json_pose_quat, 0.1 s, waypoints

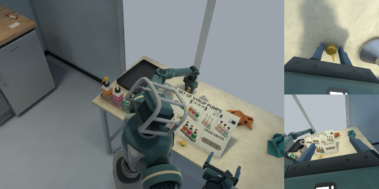R 320 -211 444, 64 73 -23, 75 -67 -3, 110. L 472 596 14, -1 0 -100, 41 -91 -1, 47. Base. Camera -126 -648 1420, 12 66 -74, 99 -17 1
{"right": {"position": [0.320, -0.211, 0.444], "rotation": [0.266, -0.718, -0.311, -0.563], "gripper": 0.110}, "left": {"position": [0.472, 0.596, 0.014], "rotation": [0.002, -0.978, -0.209, 0.005], "gripper": 0.047}, "base": [0.000, 0.000, 0.000]}

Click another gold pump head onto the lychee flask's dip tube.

{"left": {"position": [0.472, 0.597, 0.015], "rotation": [0.001, -0.979, -0.205, 0.004], "gripper": 0.020}}
